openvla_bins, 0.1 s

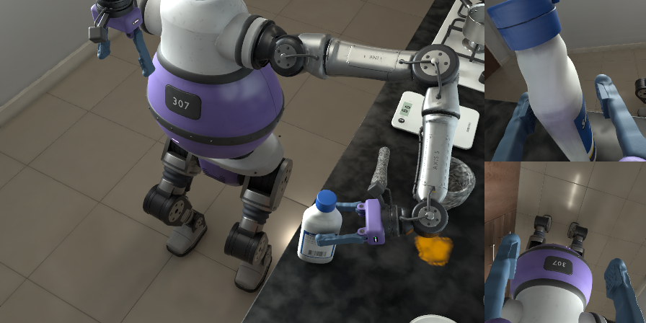R -237 -206 1059, -1 67 74, -87 -37 33, 100. L 172 131 1095, -96 7 27, 13 -73 67, 69. Camera 1019, 1 -67 -74

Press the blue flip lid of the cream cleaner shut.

128 128 128 128 128 128 254 128 128 128 128 128 128 189
